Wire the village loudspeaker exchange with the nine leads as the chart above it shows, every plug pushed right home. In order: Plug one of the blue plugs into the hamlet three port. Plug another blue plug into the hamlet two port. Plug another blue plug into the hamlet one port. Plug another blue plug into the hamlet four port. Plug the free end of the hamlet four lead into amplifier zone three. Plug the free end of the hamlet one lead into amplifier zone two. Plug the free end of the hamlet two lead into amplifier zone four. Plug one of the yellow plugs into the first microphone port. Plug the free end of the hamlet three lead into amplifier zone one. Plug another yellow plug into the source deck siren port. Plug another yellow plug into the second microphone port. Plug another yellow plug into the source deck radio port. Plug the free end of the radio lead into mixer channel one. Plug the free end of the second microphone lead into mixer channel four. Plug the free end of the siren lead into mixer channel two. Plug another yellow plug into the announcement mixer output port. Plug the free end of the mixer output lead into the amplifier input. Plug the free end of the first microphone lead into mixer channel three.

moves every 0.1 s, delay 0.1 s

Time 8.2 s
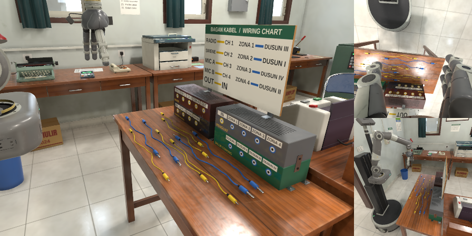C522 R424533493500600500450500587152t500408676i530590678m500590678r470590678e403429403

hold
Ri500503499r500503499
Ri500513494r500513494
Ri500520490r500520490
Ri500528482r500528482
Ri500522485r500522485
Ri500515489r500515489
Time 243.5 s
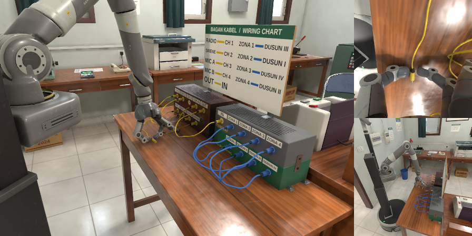C522 R474623490514599493581492558013t500481657i530624658m500517660r470622659e445463466

Rt500504500m500495500
Rm500495500
Rt500503500m500495500
R500501500t500503501m500495500
Rt500502499i500500499m500495497r500502498
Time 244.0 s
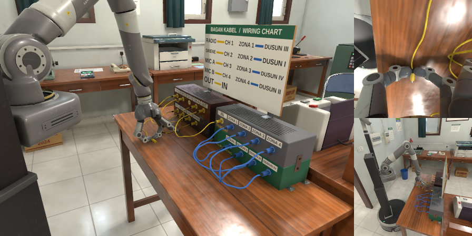C522 R474624490514599493581492558003t500485657i530624658m500511660r470622660e445463466

Rt500506497i500496503m500490494r500498501
Rt500509495i500493506m500485491r500494505
Ri500492506r500492506
R499497500i500494504r500494505
R498492499500499500500i500494504r500495503
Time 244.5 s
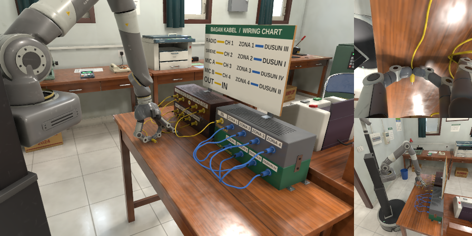C522 R474623490514599493581492558001t500486657i530614666m500510660r470612667e445462466

R496490498t500506497i500492505m500490494r500498501
R497490498500498500500t500504498i500492505m500493496r500498501
R497490499i500492505r500494503
R496488499500498501500i500494503r500494504
R493478498500494501500i500496502r500494504
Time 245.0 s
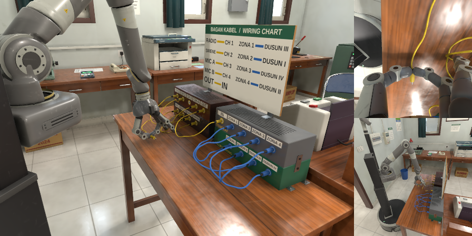C522 R472619489514599494580492560001t500486658i530604672m500510660r470608670e443458463

R491467498501489500500i500497501m500492496r500495503
R489457499502482501500i500497501r500499501
R489452501502476502500t500505497i500497501m500491495r500501499
R495455504502473503500t500506497i500496502m500489494r500501499
R501462509502472503500t500507496m500488493r500503498
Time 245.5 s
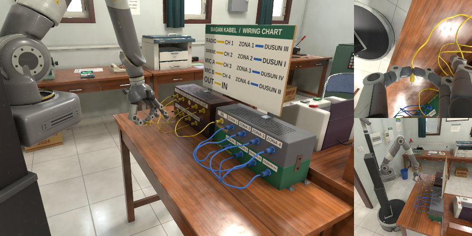C522 R467599489514599500561491579001t500486658i530598675m500510660r470602674e439444446

R508470516502471504500t500508496m500487492r500499500
R514477521501471505500t500509495m500485491r500498501e526504474
R522484527501471505500i500499500
R529490533501471505500r500497501
R534495538501472506500
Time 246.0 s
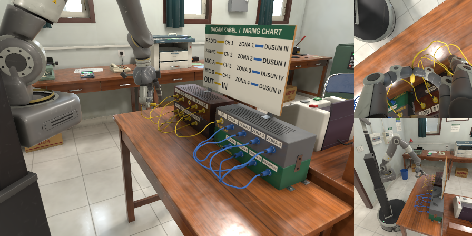C522 R472583498505599509510491599000t500486658i530595676m500510660r470601674e448441430

R538500540501474506500
R541508538501477505500r500496501
R540514535500480504500
R535519528500485503500
R530521520501490502500
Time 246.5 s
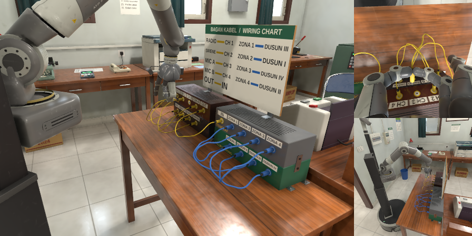C522 R493585519490599508465489593000t500486658i530594676m500510660r470596675e471463436

R521517513501494500500
R513511508500497500500
R506506504
R503502501501500499500t500506497m500489494r500499501
R501500500t500504498i500499500m500493496
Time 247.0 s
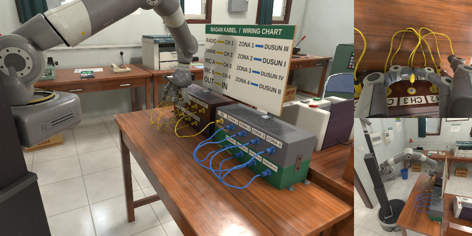C522 R503593526486599506455488588000t500486658i530594676m500510660r470595676e477477443

hold
hold
Ri500501500
R501500500500500499500
R505501503501500497500
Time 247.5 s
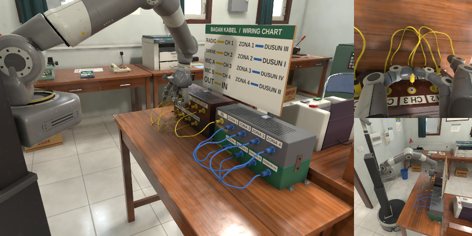C522 R504593526487599507455488588001t500486658i530594676m500510660r470594677e477476442

R508501505503501495500
R508500504502501496500
R505499502501500498500
R503500502
R503500502
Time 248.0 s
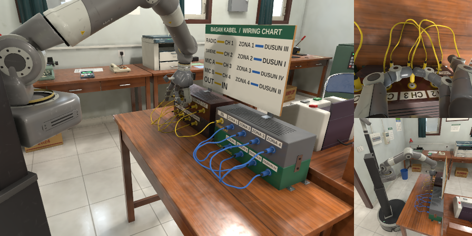C522 R507593528493599510455488588001t500486658i530595676m500510660r470594677e477476443

R503500502501499498500
R502500502502498497500
R503499503503496495500
R504499503503494494500m500492496r500501500
R505498504503494495500t500506497m500490495
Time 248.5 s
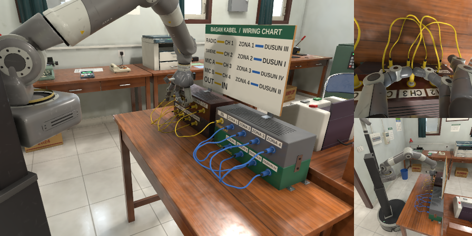C522 R508594529498599513450488586001t500486658i530595676m500510660r470594677e476474442

R506498504503496496500t500507496m500489494
R507498504t500508496m500488493
R508497505t500509495m500486492
R509498506501499499500t500510494m500485490
R510498506
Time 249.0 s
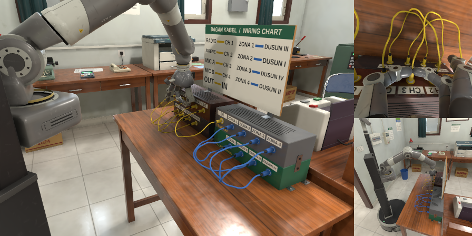C522 R510593529501599515446488583001t500485658i530595676m500510661r470595677e476473442

hold
hold
R503498503e502501498
R500499501
R499499501
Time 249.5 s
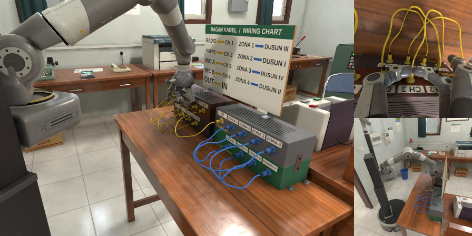C522 R510594530502599516445488583001t500485658i530595676m500510661r470595677e477474441

hold
hold
R500499501t500507495i500503499m500488492r500502498
Rt500495499i500514492m500503498r500514492
Rt500484501i500521488m500520501r500520489
